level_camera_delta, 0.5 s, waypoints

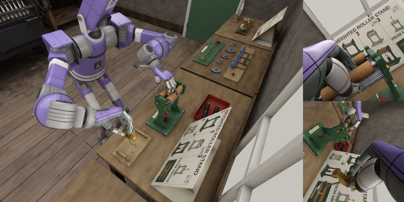R -81 520 332, 53 82 -22, 57 -15 81, 4, tips 15 36 125, 22 54 126, 4 56 125, -12 49 122. L 91 607 629, 21 94 -27, -72 34 60, 30, tips 15 -24 124, 21 -69 125, 4 -68 125, -13 -70 122. Base. Camera 835, 2 73 68, 100 -3 0

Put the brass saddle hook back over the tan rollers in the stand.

R523477550503501506496t502509497i498492496m500497499r500500500 L510461515496495501516t500509500i500491500m500489500r500490500
